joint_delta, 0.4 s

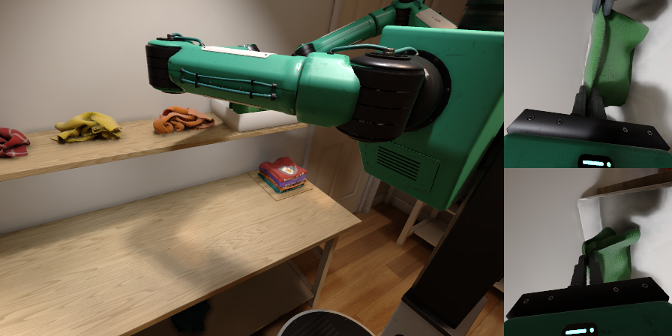R joints 116 25 -126 101 -133 50 11, 747 -98 530, 80 7 -59, -59 3 -80, 6. L joints 90 32 -92 97 45 -49 -19, 757 44 527, 75 -35 -57, -59 4 -81, 8. Torso joints 885. Base. Camera -134 636 757, 69 -52 -51, -57 -82 7

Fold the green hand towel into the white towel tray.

R492493502465503484482498 L499487503463506520482496 B500500500
